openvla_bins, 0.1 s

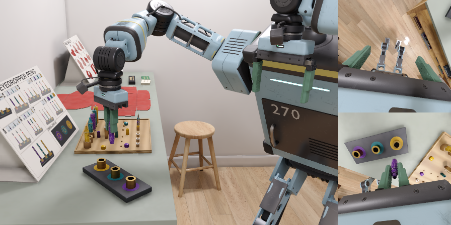R -175 45 1029, -3 95 32, -69 -25 68, 16. L 254 -48 784, -2 95 32, -71 -24 66, 110. Base. Camera 526, 2 -95 -32

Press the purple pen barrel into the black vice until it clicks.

138 136 112 128 128 128 1 128 128 128 128 128 128 255 128 128 128
